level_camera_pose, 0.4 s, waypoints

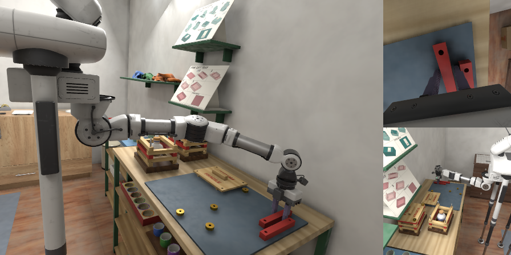R 376 465 718, 0 100 1, 54 0 -84, 34. Base. Camera 490, 2 21 98, 100 -9 0
R594616430500600501554500416034 B500500500

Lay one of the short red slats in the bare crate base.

R594617430500600500554500416014
